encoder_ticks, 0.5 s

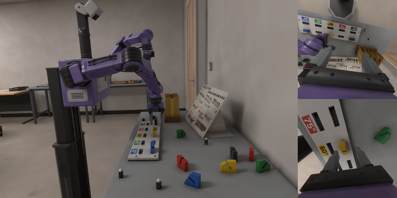R joints 105 9 56 97 84 69 -25, 436 8 96, 0 0 -100, 100 -8 0, 54. L joints 153 47 56 116 98 109 -159, 385 175 408, 0 0 -100, 0 100 0, 94. Torso joints 819. Base. Camera 496 -1171 472, -8 98 -19, 100 8 -5
3243,2155,2690,3150,3007,2828,1764,54,3793,2584,2684,3373,3158,3283,244,94,819,0,0,2048

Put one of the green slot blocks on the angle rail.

3166,2059,2705,2757,3085,2946,1934,54,3793,2584,2684,3373,3158,3284,245,94,819,0,0,2048
